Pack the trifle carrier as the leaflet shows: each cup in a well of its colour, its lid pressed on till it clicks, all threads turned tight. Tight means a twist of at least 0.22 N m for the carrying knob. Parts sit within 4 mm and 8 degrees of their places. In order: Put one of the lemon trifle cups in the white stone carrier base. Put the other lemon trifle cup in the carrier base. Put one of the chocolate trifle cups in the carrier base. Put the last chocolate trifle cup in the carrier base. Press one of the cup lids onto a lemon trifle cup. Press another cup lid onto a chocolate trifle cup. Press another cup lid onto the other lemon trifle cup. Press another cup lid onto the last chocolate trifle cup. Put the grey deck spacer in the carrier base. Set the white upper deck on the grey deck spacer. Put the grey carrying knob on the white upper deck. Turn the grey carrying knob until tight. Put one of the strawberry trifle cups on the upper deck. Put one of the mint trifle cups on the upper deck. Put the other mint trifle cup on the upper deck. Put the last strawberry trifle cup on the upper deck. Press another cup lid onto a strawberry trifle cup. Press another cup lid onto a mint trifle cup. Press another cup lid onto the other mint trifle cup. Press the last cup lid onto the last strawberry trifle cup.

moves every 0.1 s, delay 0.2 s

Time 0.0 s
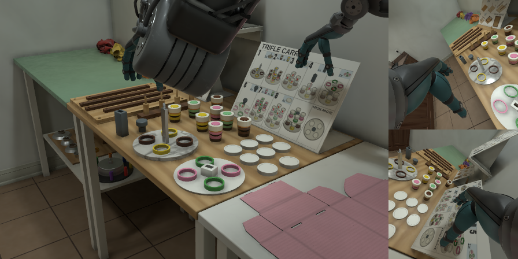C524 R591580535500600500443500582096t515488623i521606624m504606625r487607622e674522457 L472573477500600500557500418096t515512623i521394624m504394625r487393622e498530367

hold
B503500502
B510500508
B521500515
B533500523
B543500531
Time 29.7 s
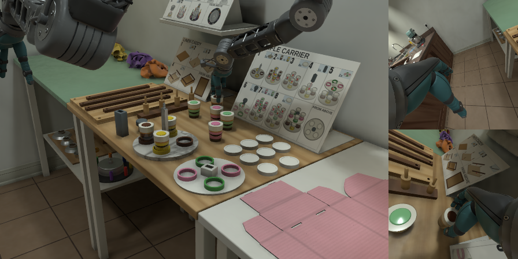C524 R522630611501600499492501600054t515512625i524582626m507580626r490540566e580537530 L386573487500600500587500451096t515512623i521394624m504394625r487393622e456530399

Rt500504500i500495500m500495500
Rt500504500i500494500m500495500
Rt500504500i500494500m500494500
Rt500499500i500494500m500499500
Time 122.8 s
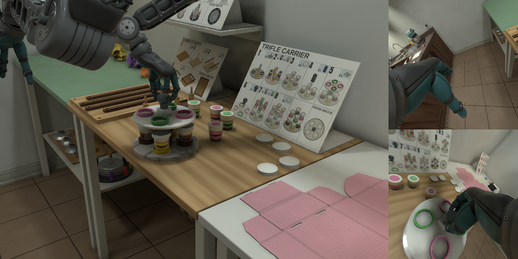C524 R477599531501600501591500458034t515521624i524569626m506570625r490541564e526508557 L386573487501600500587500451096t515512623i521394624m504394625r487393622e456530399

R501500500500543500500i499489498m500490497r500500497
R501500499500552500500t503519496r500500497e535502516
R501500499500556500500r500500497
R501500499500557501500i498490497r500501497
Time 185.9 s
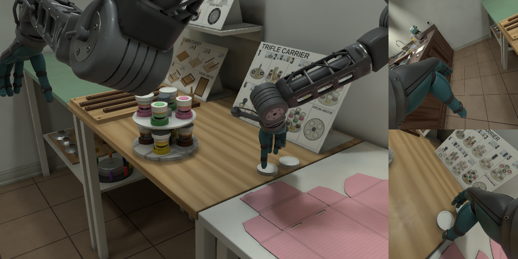C524 R552630490501600500543499591076t515501624i524592625m506593625r490540566e620537469 L409573455500600500587500451096t515512623i521394624m504394625r487393622e479530367

hold
hold
hold
R501509499t500505500i500495500m500495500
R501517498
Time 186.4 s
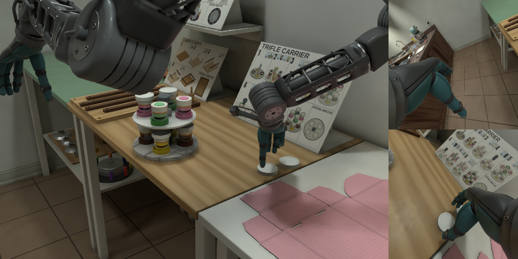C524 R551630491501600500543499591076t515501624i524592625m506593625r490540566e619537469 L409573456501600500587500451096t515512623i521394624m504394625r487393622e479530367

R500520497t500505500i500495500m500495500
R500517498t500505500i500495500m500495500
R501512500t500505500i500495500m500495500
R501506500t500504500i500495500m500495500
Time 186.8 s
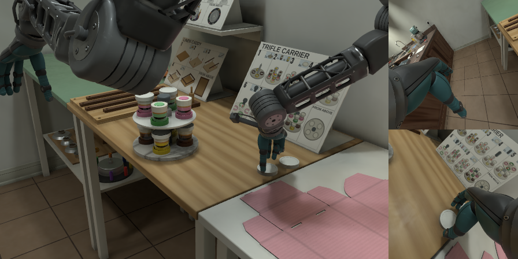C524 R552637490501600500543499591066t515506624i524587625m506587625r490540566e616538468 L409573456500600500587500451096t515512623i521394624m504394625r487393622e479530367

R500502500t500504500i500495500m500495500
Rt500504500i500495500m500495500
Rt500499500i500495500m500495500
R500499500t500505500i499498500m500499500
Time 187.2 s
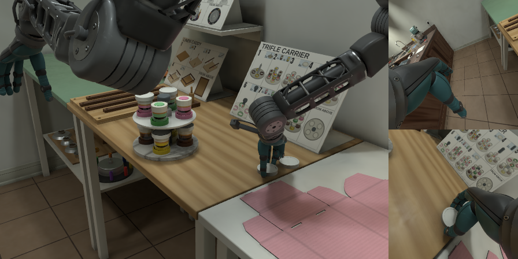C524 R552639490501600500543499590055t515511624i524581625m506581625r490540566e615539468 L409573456501600500587500451096t515512623i521394624m504394625r487393622e479530367

Rt501516498i499495499m500495499r500500498
R501499500t502527496i499491499m500491498r500500497
R501499500t502527495i499488498m500489497r500500497
R500497500500499500500t501527495i499485498m500486497r500500497
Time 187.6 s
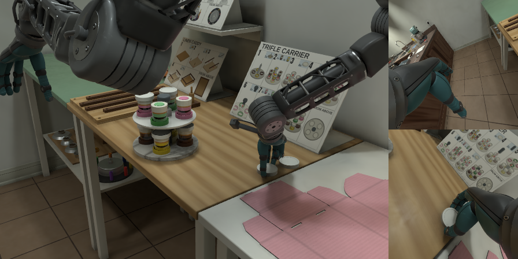C524 R552639490501600500543499590051t515513624i524579625m506580625r490540564e615539468 L409573456501600500587500451096t515512623i521394624m504394625r487393622e479530367

R495488501500496500500r500500497
R491478503500492500500r500500497
R484468505500487500500r500500497e512494516
R480462507500482500500
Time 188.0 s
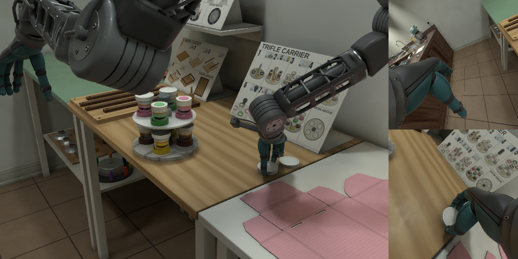C524 R550634490501600500538499593050t515513624i525578625m506579625r490540560e618538469 L409573456501600500587499451096t515512623i521394624m504394625r487393622e479530367

R476459508500480500500t503527495i498487498r500501498
R477459508500480500500
R476459507500480500500
R476458508500480500500r500501499e504493528
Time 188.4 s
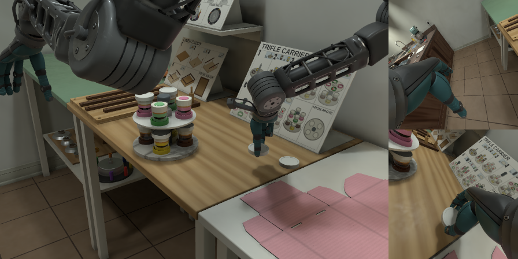C524 R541618493501600500512500599050t515513624i525578625m506579625r490541558e622535478 L409573456501600500587500451096t515512623i521394624m504394625r487393622e479530367

R475459508500480500500
R474460509500479500500
R472461509500479500500t502528494r499501499
R471462510500480501500
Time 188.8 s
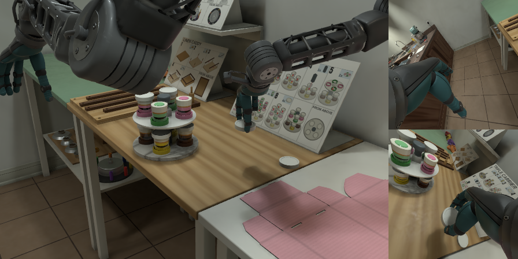C524 R533603496501600500487500599050t515513624i524578625m506579625r490542557e623532489 L409573456501600500587500451096t515512623i521394624m504394625r487393622e479530367

R468466511500480501500
R465470512500480500500e482497529
R460478514500480500500
R457485515500480500500
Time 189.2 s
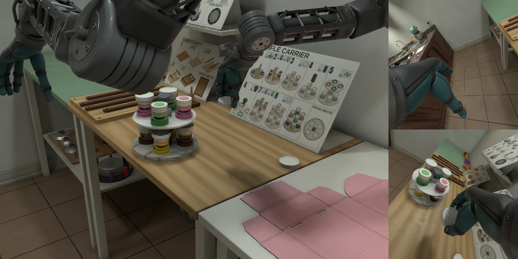C524 R520589500500600501459500591050t515513624i525578625m506579625r489543556e618531500 L409573456501600500587500451096t515512623i521394624m504394625r487393622e479530367

R455493515499480500500
R454497515499480500500
R454500516500480500500
R454500515500480501500e468495520
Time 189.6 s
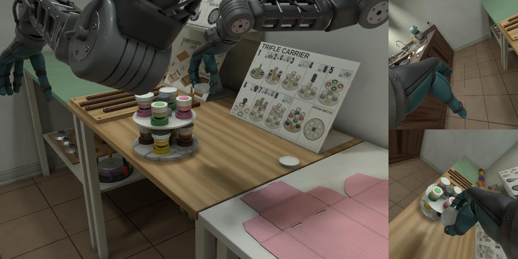C524 R500583507501600500432501574050t515514624i525578625m506579625r489543556e606531508 L409573456500600500587500451096t515512623i521394624m504394625r487393622e479530367

R454500515500480501500
R456500515500481501500
R464500512499484500500
R473501509499488500500
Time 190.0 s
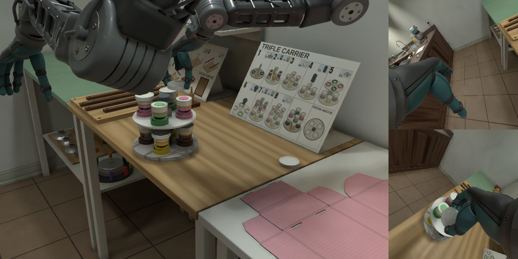C524 R484583512501600501416500555050t515514624i525578625m506579625r489543556e593529515 L409573456500600500587500451096t515512623i521394624m504394625r487393622e479530367

R486504505
R495508501500498501500
R500508500
R501506500
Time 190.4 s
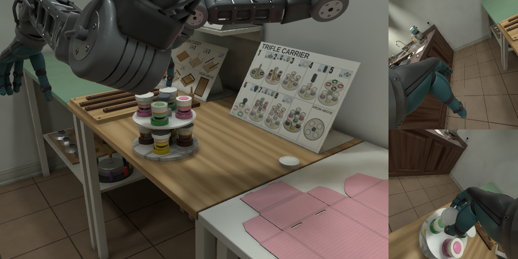C524 R474584516501600500409501542050t515514624i525578625m506579625r489543556e587528517 L409573456500600500587500451096t515512623i521394624m504394625r487393622e479530367

R500503500
hold
hold
R500500500
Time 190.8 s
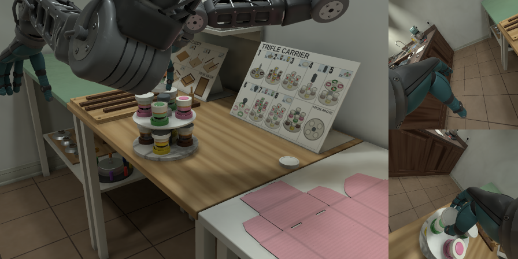C524 R474586516500600500409500542050t515514624i525578625m506579625r489543556e587529517 L409573456501600500587500451096t515512623i521394624m504394625r487393622e479530367

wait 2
R501510500
R501519500
R501524499
R500521500
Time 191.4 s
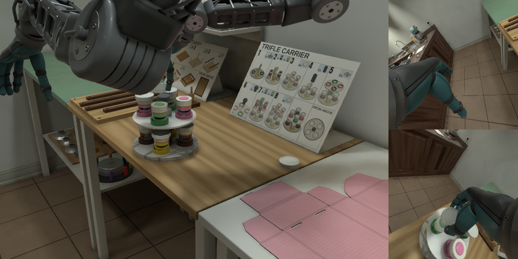C524 R475589516500600500410500543050t515514624i525578625m506579625r489543556e587529516 L409573456501600500587500451096t515512623i521394624m504394625r487393622e479530367

R500517500
R500513500
R500509500
R500507500
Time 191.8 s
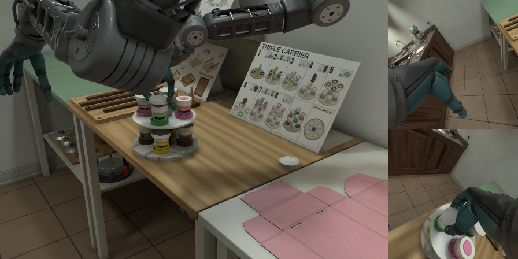C524 R475596516500600500410500543050t515514624i525578625m506579625r489543556e586531513 L409573456501600500587500451096t515512623i521394624m504394625r487393622e479530367

R501506500
R501507500
R502508500
R503509500
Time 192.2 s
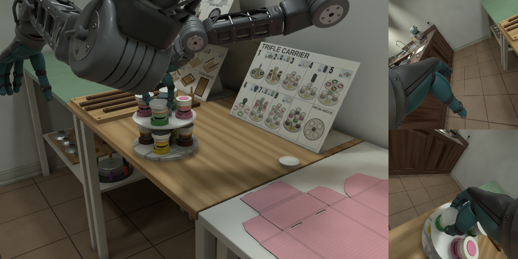C524 R474599516500600500410500543050t515514624i524578625m506579625r489543556e586531513 L409573456500600500587500451096t515512623i521394624m504394625r487393622e479530367

hold
hold
R503506500500500499500t501521497i498490499m500490498
R502504500t500507500i499497500m500496500
R501503500t500499500i500501500m500501500
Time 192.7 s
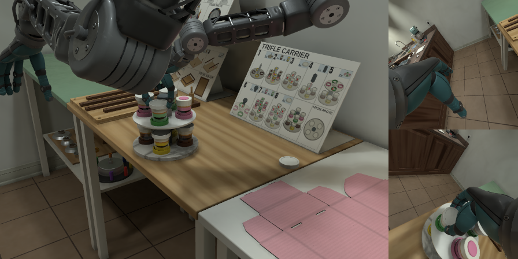C524 R474599516500600500410500543050t515514624i524578625m506579625r489543556e586531512 L409573456500600500587500451096t515512623i521394624m504394625r487393622e479530367

R501501500t500497500i500503500m500503500
R501500500t500496500i500505500m500505500
R501497500t500487500i500514500m500514500r500498504
R504489500500503500500t500490500i500512500m500512500r501497506
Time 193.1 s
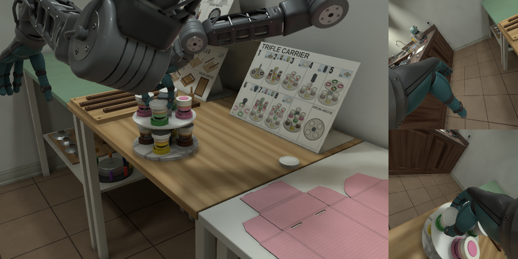C524 R475599516501600500410501543057t515510624i524581625m506582625r489543556e585531513 L409573456501600500587499451096t515512623i521394624m504394625r487393622e479530367

R510480499500507500500t500494500i500507500m500506500r501498507
R523478496500512500500r500500506e522499501
R536482494500516500500t500501500
R545489492500518500500r500500502
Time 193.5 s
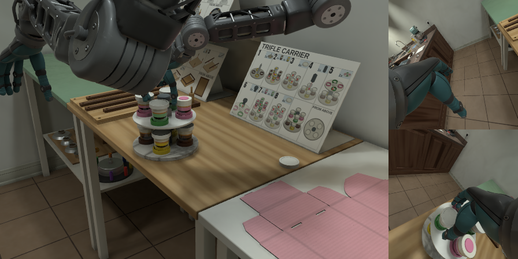C524 R477594515500600500412500548077t515500624i524593626m506593625r490540563e590531513 L409573456501600500587500451096t515512623i521394624m504394625r487393622e479530367

R546494492500519500500i499499500
R547497492500519499500
R547499492500519499500
R547500492500519499500e533495487
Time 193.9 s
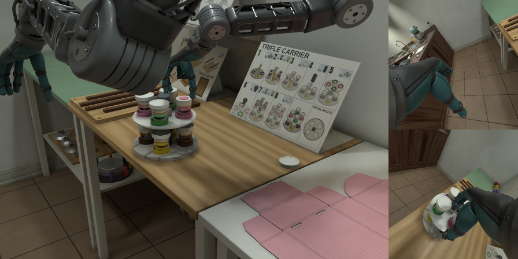C524 R495590512500600500427500569076t515501624i524592626m506592625r490540566e605531509 L409573456501600500587499451096t515512623i521394624m504394625r487393622e479530367

R547501492500519500500e532494487
R547502493501519500500e532493486
R548505492500519499500
R547507492500519499500
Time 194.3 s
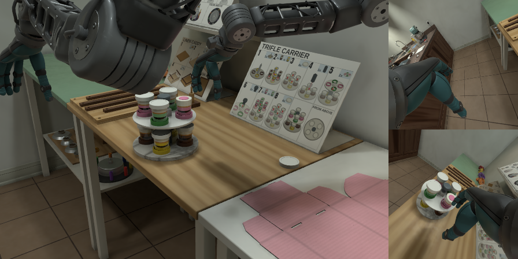C524 R517590508500600500451500587076t515501624i523592626m506592625r490540566e619529503 L409573456501600500587499451096t515512623i521394624m504394625r487393622e479530367

R545512492500518499500
R544517492500518500500
R542521493500519500500e520494481
R540525493500519499500
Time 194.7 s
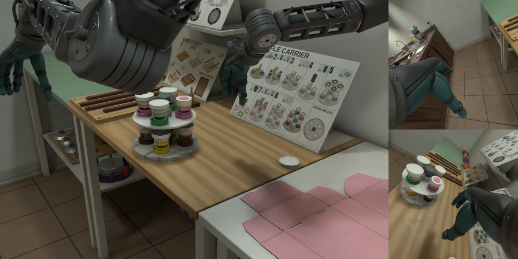C524 R533593505500600500472500596076t515501624i523592626m506592625r490540566e630526495 L409573456501600500587499451096t515512623i521394624m504394625r487393622e479530367

R537529494501519499500
R535532494501519500500
R533535495500519500500
R530537495500519500500e499505479
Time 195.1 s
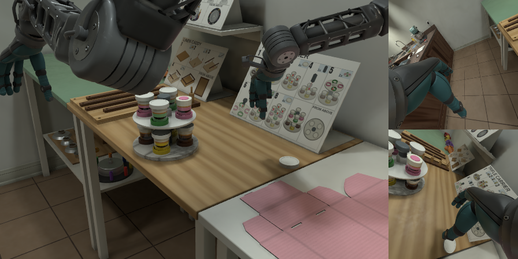C524 R549604503500600500499500600076t515501624i523592626m506592625r490540566e636525486 L409573456501600500587499451096t515512623i521394624m504394625r487393622e479530367

R527538495500519500500
R526538495500518500500
R525536496500517499500
R521530497500514499500
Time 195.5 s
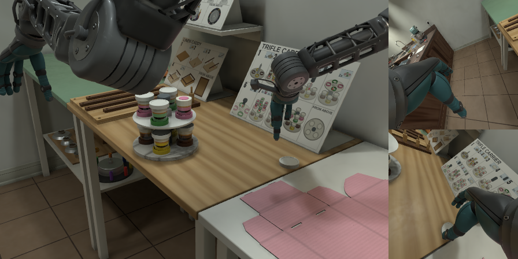C524 R563621501500600500528500596076t515501624i523592626m506592625r490540566e635527477 L409573456501600500587500451096t515512623i521394624m504394625r487393622e479530367

R515521498500510500500
R508511499
R503504500
R500500500500500500500
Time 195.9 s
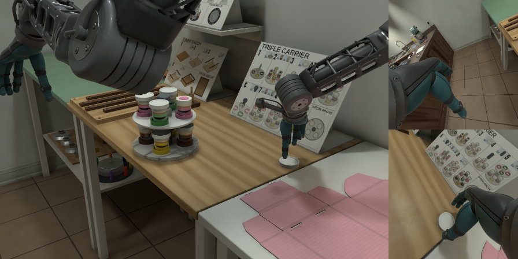C524 R569630500500600500543500590076t515501624i523592626m506592625r490540566e633529472 L409573456501600500587499451096t515512623i521394624m504394625r487393622e479530367

R500500500
hold
hold
R499500500
R499500501
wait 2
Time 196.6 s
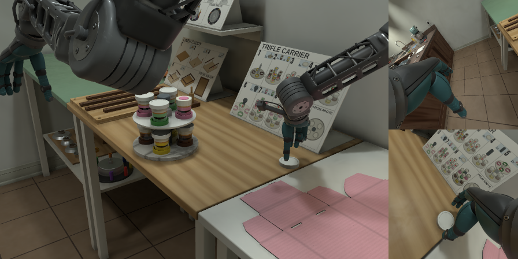C524 R569630500500600500543500590076t515501624i523592626m506592625r490540566e632529472 L409573456501600500587500451096t515512623i521394624m504394625r487393622e479530367

hold
R500509501t500505500i500496500m500495500
R500517501
R499520501t500505500i500496500m500495500e489507502
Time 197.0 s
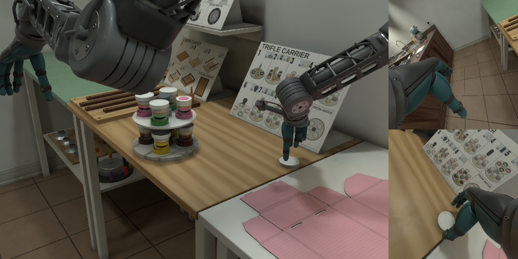C524 R569633500501600500542500591071t515504624i523590626m506590625r490540566e632530472 L409573456501600500587500451096t515512623i521394624m504394625r487393622e479530367

R500517500t500504500i500496500m500495500e491506503
R500511501t500504500i500496500m500495500
R500506499t499504500i500496500m500495500
Rt499504500i500496500m500495500
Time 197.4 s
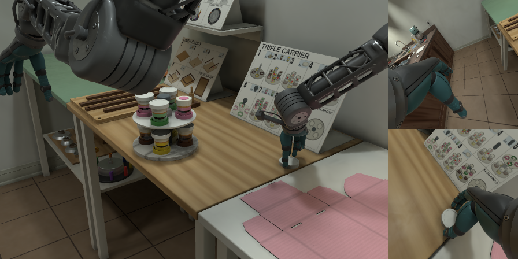C524 R569639500501600500543500590060t515509624i523585626m506583625r490540566e628532472 L409573456501600500587499451096t515512623i521394624m504394625r487393622e479530367

Rt500504500i500496500m500495500
Rt500499500i500495500m500498500
R500499500i500495500m500500499
Ri500495500
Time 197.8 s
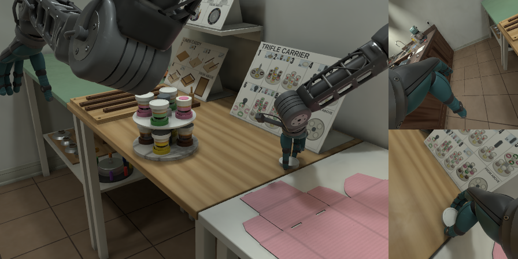C524 R569639500501600500543500590055t515510625i523580626m506580626r490540566e628533472 L409573456501600500587500451096t515512623i521394624m504394625r487393622e479530367

Ri500498500m500501500
R500499500t501511499i500497499m500495499r500500499
R500497501t501521498i500492499m500490499r500500497
R497489502500499500500t502528496i499488498m500487498
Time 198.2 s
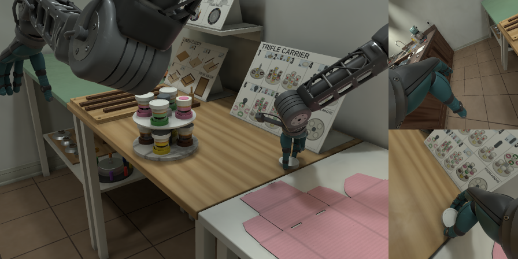C524 R569638500500600500543500590052t515511624i524578625m506579625r490540565e628532472 L409573456501600500587500451096t515512623i521394624m504394625r487393622e479530367

R492479503500497500500t502526496i499487498r500500497
R485468505500495500500t502527495i498485497m500486496r500500497
R478460508500494500500
R474455510500493500500r500500497e505495514
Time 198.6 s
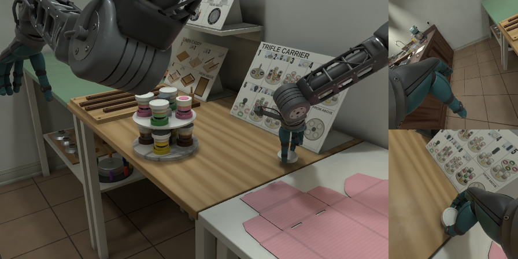C524 R565629502500600500538500592050t515512625i524577625m506578625r490540561e631531473 L409573456501600500587499451096t515512623i521394624m504394625r487393622e479530367

R473453510500493500500e503496516
R473453511500492500500m500487497r500501497e500498516
R472453511500492500500e497500514
R470454511500492500500e493502515
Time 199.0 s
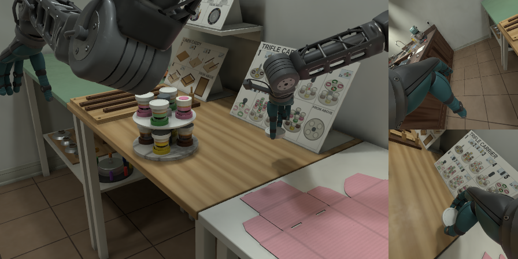C524 R555612505500600500530500596050t515512625i524576625m506578625r490541558e632529479 L409573456501600500587500451096t515512623i521394624m504394625r487393622e479530367

R469455512500493500500r500501499e489504515
R466458513500493500500e483507516
R463461514500492500500
R458468515500492500500r500501499
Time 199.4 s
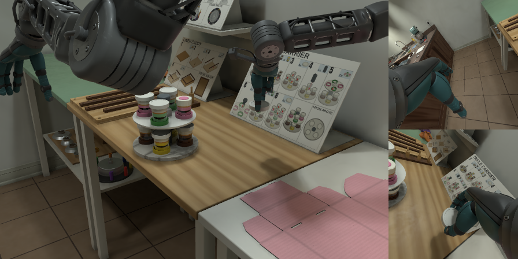C524 R543594510500600500519500598050t515512625i524577625m506578625r490542557e628530485 L409573456500600500587500451096t515512623i521394624m504394625r487393622e479530367

R455477517500492500500
R450487518500492500500e458513515
R448495519500492500500e455511516
R448499520500493500500e454509514
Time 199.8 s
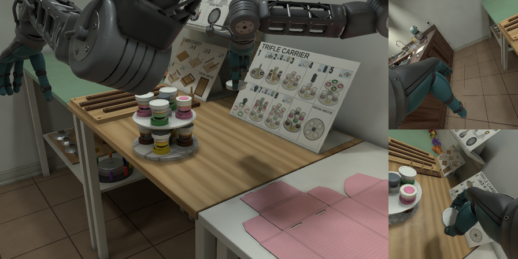C524 R525584517501600500508500600050t515512625i524577625m506578625r490543556e614536491 L409573456500600500587500451096t515512623i521394624m504394625r487393622e479530367

R449500520500493500500e455507512
R450500519500492501500e457504511
R454500518501493501500e461501510
R464500513500495501500
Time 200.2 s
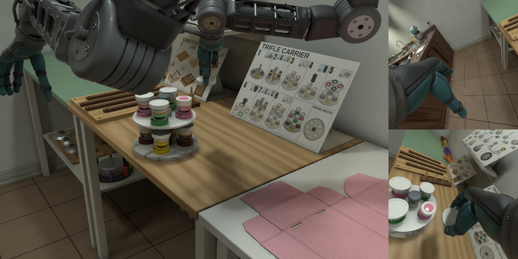C524 R501583526501600500496500600050t515512625i524577625m506578625r490543556e596539497 L409573456500600500587500451096t515512623i521394624m504394625r487393622e479530367

R474501509500496500500
R487504505
R495507502
R500508500
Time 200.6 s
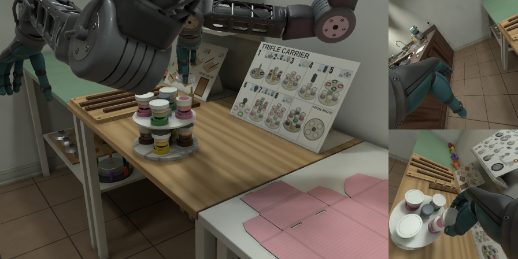C524 R492584529501600500492500600050t515512625i524577625m506578625r490543556e586538499 L409573456500600500587500451096t515512623i521394624m504394625r487393622e479530367

R501506500
hold
R500501500
hold
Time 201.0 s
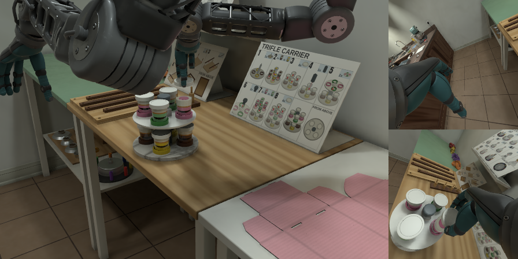C524 R492586529501600500492500600050t515512625i524577625m506578625r490543556e586539498 L409573456501600500587500451096t515512623i521394624m504394625r487393622e479530367

hold
R500510500
R499520500
R499524499
R499521499
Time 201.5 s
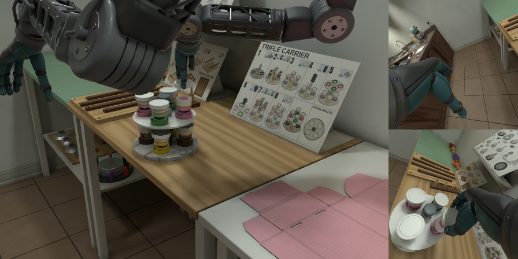C524 R492590529501600500492500600050t515512625i524577625m506578625r490543556e585539497 L409573456501600500587500451096t515512623i521394624m504394625r487393622e479530367

R500517500
R501513500
R500509500
R500507500
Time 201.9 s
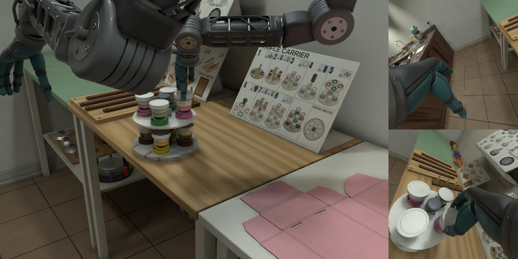C524 R492597529501600500492500600050t515512625i524576625m506578625r490543556e585539496 L409573456501600500587500451096t515512623i521394624m504394625r487393622e479530367

R501506500
R502507500
R502508499
R503509499500500500500
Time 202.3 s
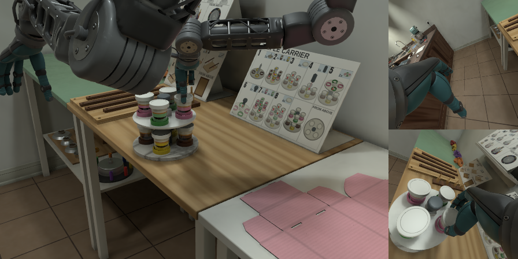C524 R492599529500600500492500600050t515512624i524576625m506578625r490543556e585539495 L409573456500600500587500451096t515512623i521394624m504394625r487393622e479530367

R503509499
hold
hold
Rt503528495i499488499
